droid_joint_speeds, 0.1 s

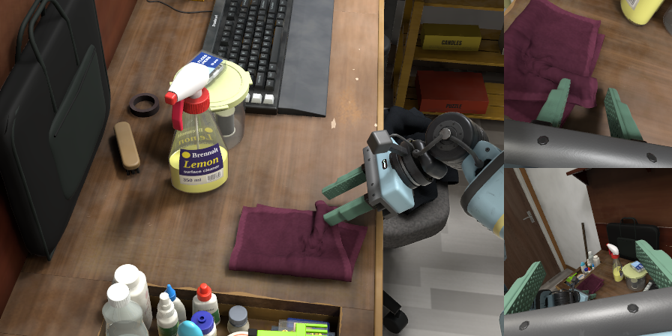R joints 67 38 -22 131 -82 53 -12, 409 -59 506, 16 98 -7, 99 -16 -2, 110. L joints 1 13 -11 120 -38 -68 -116, 370 346 28, 58 51 -64, 65 -76 -2, 43. Torso joints 427. Camera -31 969 852, 47 -52 -71, -74 -67 0

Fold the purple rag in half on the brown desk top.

[0.01, 0.00, -0.01, 0.01, -0.01, 0.00, 0.02, 0.00, -0.07, 0.09, 0.02, 0.23, 0.14, -0.06, -0.11, 0.58, 0.000]
